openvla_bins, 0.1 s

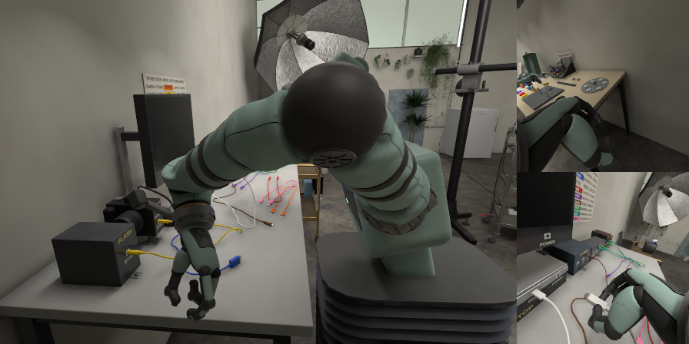R -116 6 1055, -47 83 29, 10 -28 96, 3, tips 16 26 91, 16 46 93, 6 39 52. L -102 190 372, -30 94 -13, -76 -16 63, 13, tips 14 -22 90, 14 -57 92, 5 -37 62. Base. Camera 423, -2 -96 -27

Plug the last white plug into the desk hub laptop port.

128 128 127 129 128 128 0 128 128 128 128 128 128 128 128 128 128 129 127 128 128 128 41 128 128 128 128 128 128 128 128 128 128 122 128
